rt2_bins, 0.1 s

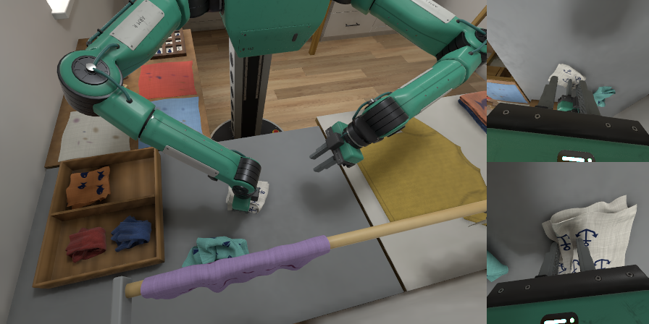R 561 -200 14, -4 1 -100, -92 40 4, 28. L 545 22 162, -7 -47 -88, 99 -14 -1, 33. Base. Camera 826 -283 719, -50 15 -85, 24 97 3

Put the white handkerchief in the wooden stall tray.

0 127 129 128 128 128 128 203 128 128 128 128 128 128 178 128 128 128
